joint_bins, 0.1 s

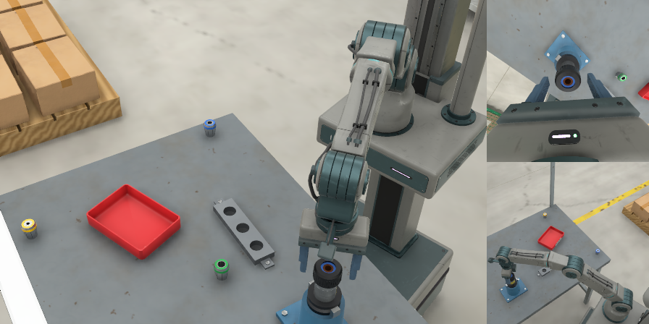R joints -21 48 2 52 -1 81 172, 670 243 199, 0 0 -100, 50 -87 0, 76. Torso joints 512. Base. Camera 1307 595 1096, -56 -48 -67, -65 76 0

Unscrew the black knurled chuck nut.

128 128 128 129 128 127 128 176 128 128 128 128
